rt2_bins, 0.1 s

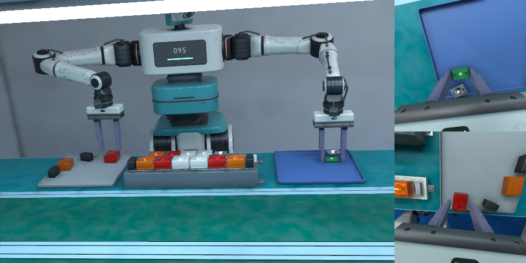R 298 -280 59, 0 0 -100, -13 -99 0, 56. L 396 531 19, 0 1 -100, -8 -100 -1, 56. Base. Camera 1877 176 659, -94 -7 -33, -5 100 -7

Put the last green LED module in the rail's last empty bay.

0 128 128 128 128 128 128 143 128 128 128 128 128 128 222 128 128 128
